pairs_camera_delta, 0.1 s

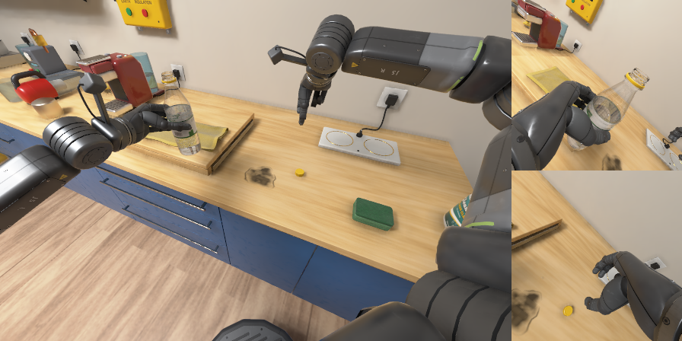R 137 -165 567, -3 72 70, 20 -68 71, 49, tips 15 15 124, 23 79 125, 6 79 125, -10 40 66, -21 39 60. L -195 -136 505, 81 -6 58, 49 61 -62, 54, tips 14 -7 125, 21 -75 125, 4 -77 125, -13 -76 122, -28 -73 109. Head -22 42. Camera 480, 1 -72 -70

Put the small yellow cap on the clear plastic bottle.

R: position x=+18 y=+29 z=+8 rotation rx=-0.1 ry=+0.7 rz=+0.0 grip=+1 thumb thumb_x=+0 thumb_y=+0 thumb_z=+0 index index_x=+0 index_y=+0 index_z=+0 middle middle_x=+0 middle_y=+0 middle_z=+0 ring ring_x=+0 ring_y=+0 ring_z=+0 little little_x=+0 little_y=+0 little_z=+0 | L: position x=+46 y=+17 z=+6 rotation rx=-0.6 ry=+2.5 rz=+3.2 grip=-15 thumb thumb_x=+3 thumb_y=-32 thumb_z=-5 index index_x=-1 index_y=+16 index_z=-3 middle middle_x=+0 middle_y=+11 middle_z=-2 ring ring_x=+0 ring_y=+6 ring_z=-1 little little_x=+0 little_y=+0 little_z=+0
